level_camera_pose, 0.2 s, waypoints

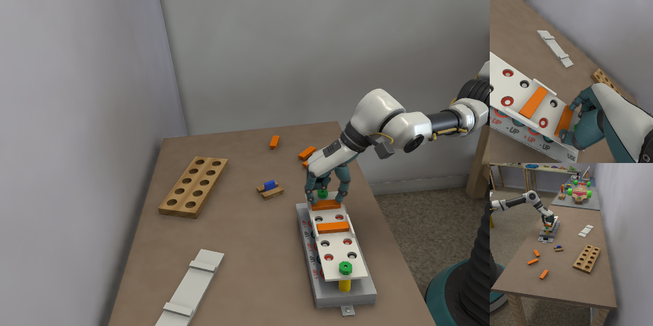R 124 563 687, -1 100 0, -100 -1 -3, 25, tips 15 19 124, 15 74 125, 6 44 74, -10 40 66, -22 39 59. Base. Camera 667, -6 55 83, 99 10 0
R531641422499600500400499497025t500500500i500500500m500500500r500500500l500500500 B500500500

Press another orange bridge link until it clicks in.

R532644422500600500400500497026i500502500l500500501
